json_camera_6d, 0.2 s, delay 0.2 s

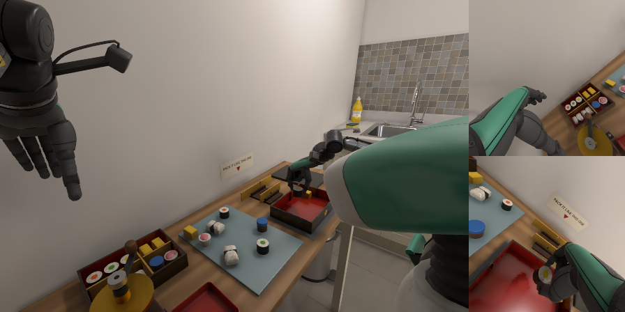R 234 121 812, 5 94 34, -74 -20 65, 18, tips 15 24 124, 15 70 125, 6 44 69, -10 41 61, -22 40 55. L -260 36 345, 4 94 35, 66 23 -71, 96, tips 15 12 123, 21 -106 124, 4 -106 125, -13 -107 122, -28 -104 102. Camera 488, -5 -94 -34
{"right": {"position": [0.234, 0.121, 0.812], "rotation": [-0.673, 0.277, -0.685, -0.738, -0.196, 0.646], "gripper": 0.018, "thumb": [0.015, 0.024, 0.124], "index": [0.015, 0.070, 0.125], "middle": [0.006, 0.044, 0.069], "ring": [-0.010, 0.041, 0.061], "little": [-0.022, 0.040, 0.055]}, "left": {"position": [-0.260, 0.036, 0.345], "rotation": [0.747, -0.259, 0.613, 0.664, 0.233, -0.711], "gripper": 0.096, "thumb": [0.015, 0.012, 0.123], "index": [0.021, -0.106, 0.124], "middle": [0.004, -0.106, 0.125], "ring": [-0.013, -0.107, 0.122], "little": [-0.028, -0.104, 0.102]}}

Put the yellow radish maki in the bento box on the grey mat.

{"right": {"position": [0.236, 0.167, 0.829], "rotation": [-0.673, 0.288, -0.682, -0.738, -0.189, 0.648], "gripper": 0.003, "thumb": [0.015, 0.026, 0.124], "index": [0.015, 0.068, 0.125], "middle": [0.006, 0.044, 0.070], "ring": [-0.010, 0.041, 0.061], "little": [-0.021, 0.040, 0.055]}, "left": {"position": [-0.260, 0.037, 0.345], "rotation": [0.747, -0.259, 0.613, 0.664, 0.233, -0.711], "gripper": 0.096, "thumb": [0.015, 0.012, 0.123], "index": [0.021, -0.106, 0.124], "middle": [0.004, -0.106, 0.125], "ring": [-0.013, -0.107, 0.122], "little": [-0.028, -0.104, 0.102]}}
